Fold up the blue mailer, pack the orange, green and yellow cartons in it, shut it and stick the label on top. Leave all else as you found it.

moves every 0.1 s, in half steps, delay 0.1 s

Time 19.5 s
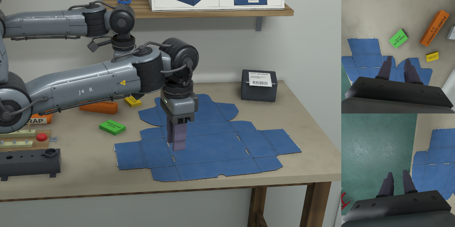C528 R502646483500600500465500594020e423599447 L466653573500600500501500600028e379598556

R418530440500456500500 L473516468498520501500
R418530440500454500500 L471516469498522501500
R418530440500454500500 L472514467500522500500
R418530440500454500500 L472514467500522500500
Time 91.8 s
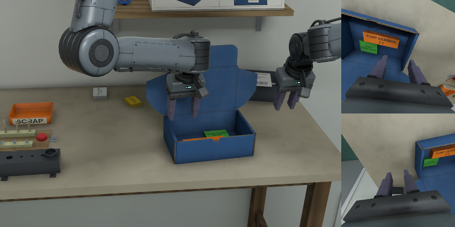C528 R581651547493594534402500479032e635556469 L507658543495598519404500473057e460583473

L395510497503496501500
L396514512503496501500
L398516522503496501500
L398516526503494501500e512488477
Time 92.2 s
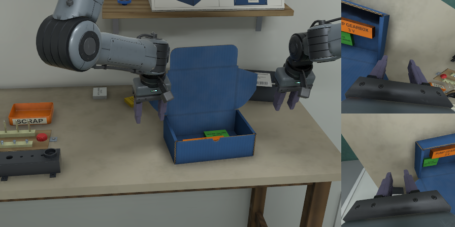C528 R581651547493594534402500479032e635556469 L484660544493598521405500470057e454574458

L402516536503494501500e518502496
L412518553503496501500
L434520574503496501500
L455522590503496501500
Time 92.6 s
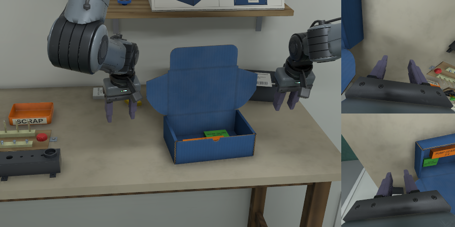C528 R581651547493594534402500479032e635556469 L464664553492597522406500466057e458574457

L468520600503494501500
L474520604503494501500
L481520603503494501500
L495518601503494503500
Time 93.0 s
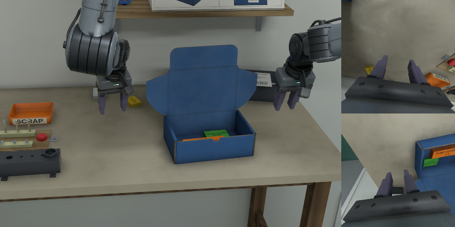C528 R581651547493594534402500479032e635556469 L457669575490597524407500462057e461584475

L512518595503492503500
L530516590505492502500
L540516587505492502500
L542516584505490502500
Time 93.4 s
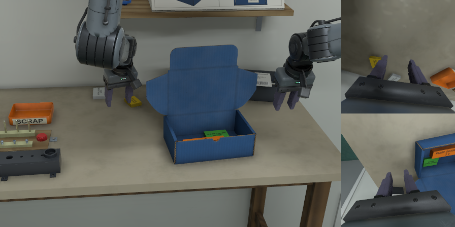C528 R581651547493594534402500479032e635556469 L461673596487596526410500457057e462588495

L544514583505490502500
L544514583505492502500
L535512568503492501500
L517504534
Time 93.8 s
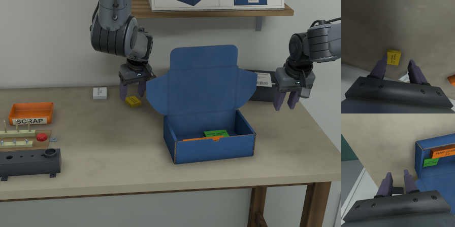C528 R581651547493594534402500479032e635556469 L470677614484595528413500451057e468588514

hold
L498502496
hold
hold
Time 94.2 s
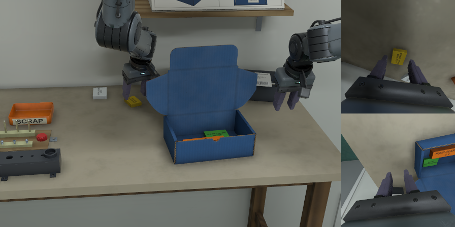C528 R581651547493594534402500479032e635556469 L471677616484595528414500449057e470587520

hold
L495518504502502499497
L492534512
L492534512500502500500
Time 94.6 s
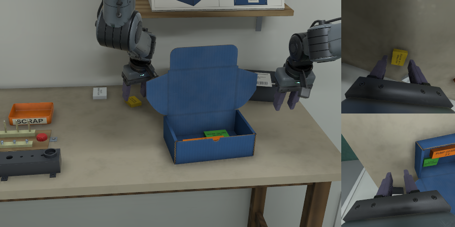C528 R581651547493594534402500479032e635556469 L471680617484594529413500450057e470587521

L495524509
L497512503500500500497
L500504500500500500497
L500500500
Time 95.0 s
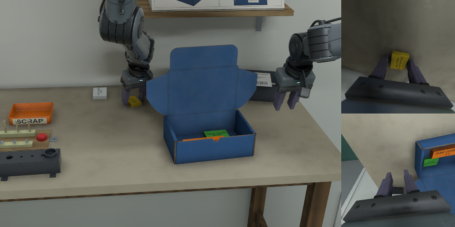C528 R581651547493594534402500479032e635556469 L470684619484594529413500451051e471586526

L500500500500500500497
hold
L500500500500500500497
hold
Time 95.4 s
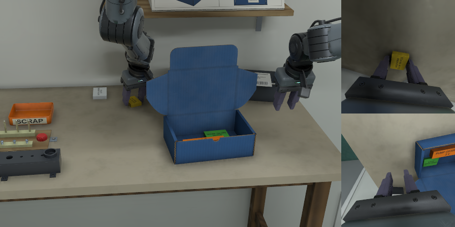C528 R581651547493594534402500479032e635556469 L470684619484594529413500451045e471586526

L500500500500500500497
hold
L500500500500500500497
hold
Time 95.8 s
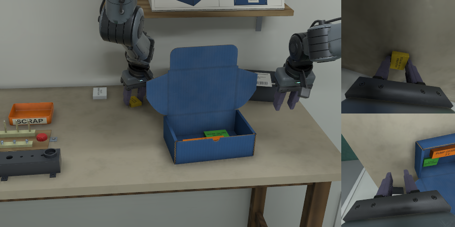C528 R581651547493594534402500479032e635556469 L470684619484594529413500451040e471586526

L500500500500500500497
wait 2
L491478480500504500500
L481456454500508500497
L467456423500510500500e454516393
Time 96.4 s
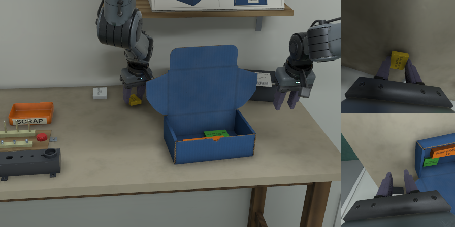C528 R581651548493594534402500479032e635556469 L469681616485594529412501452039e470586523

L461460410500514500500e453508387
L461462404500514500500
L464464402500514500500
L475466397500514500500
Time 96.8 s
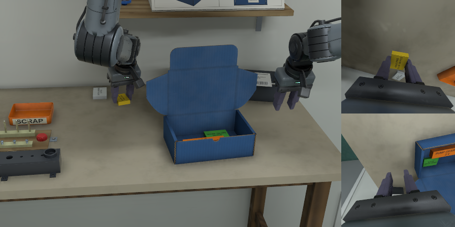C528 R581651547493594534402500479032e635556469 L461672597488594531408501461039e461588499

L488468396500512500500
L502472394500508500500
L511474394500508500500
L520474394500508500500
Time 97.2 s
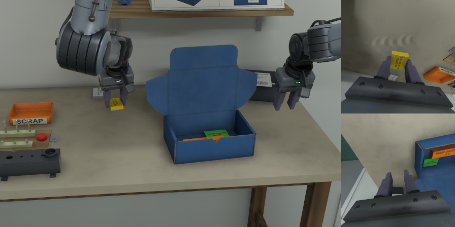C528 R581651547493594534402500479032e635556469 L459665574490594532405501469039e457583475

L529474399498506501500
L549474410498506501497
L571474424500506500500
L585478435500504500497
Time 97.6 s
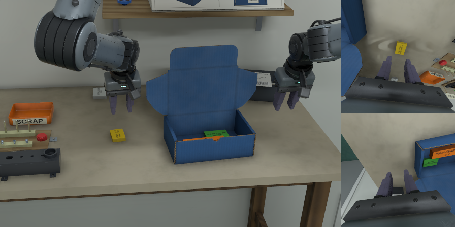C528 R581651547493594534402500479032e635556469 L468659553492594532403500474036e453573456

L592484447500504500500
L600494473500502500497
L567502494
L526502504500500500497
